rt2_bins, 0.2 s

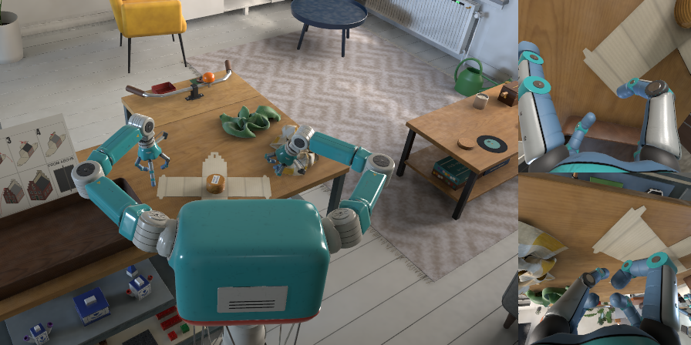R 557 -140 98, 31 37 -88, 5 92 40, 6, tips 0 0 123, 20 0 91, 0 19 91, -20 0 91. L 546 321 93, 4 -14 -99, 5 -99 15, 44, tips 0 30 112, 96 0 109, 0 -28 111, -94 0 110. Base. Camera -973 120 1348, 76 -10 -64, -8 -100 6

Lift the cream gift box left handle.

0 128 128 124 128 128 128 243 128 128 128 128 128 128 128 128 128 128 128 128 130 121 120 124 133 119 163 128 127 126 130 128 127 128 124 129 126 128 126 128 128 128
